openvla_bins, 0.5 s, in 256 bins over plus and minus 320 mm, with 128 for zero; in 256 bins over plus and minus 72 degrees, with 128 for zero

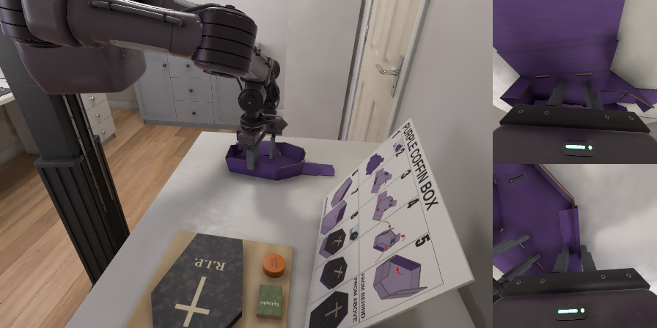R 20 -3 886, 2 84 54, -36 51 -78, 23. L 60 -30 982, -5 100 7, 99 6 -14, 38. Base. Camera 1320, -2 -84 -54

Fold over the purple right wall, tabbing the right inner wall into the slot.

128 119 123 128 128 128 50 128 128 128 128 128 128 87 128 128 128
